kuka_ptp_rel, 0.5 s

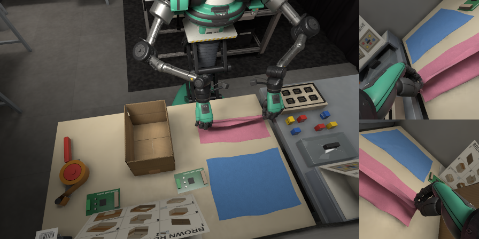R joints 44 38 -51 101 29 -76 48, 536 -148 874, -6 -1 -100, 100 -1 -6, 0, tips 19 49 121, 24 58 126, 5 52 124, -12 50 121, -28 52 109. L joints 58 44 -69 100 37 -70 57, 536 151 873, -7 1 -100, -100 0 7, 0, tips 18 -49 121, 19 -61 126, 4 -51 123, -12 -51 122, -27 -54 109. Torso joints 298. Base. Camera 983 -354 1711, -50 9 -86, 17 99 0

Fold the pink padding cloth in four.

R: PTP_REL {A1 -0.87, A2 -1.97, A3 -1.14, A4 -5.06, A5 -3.95, A6 5.80, A7 -0.04}
L: PTP_REL {A1 -1.74, A2 -2.18, A3 -0.72, A4 -4.87, A5 -4.13, A6 5.13, A7 0.42}
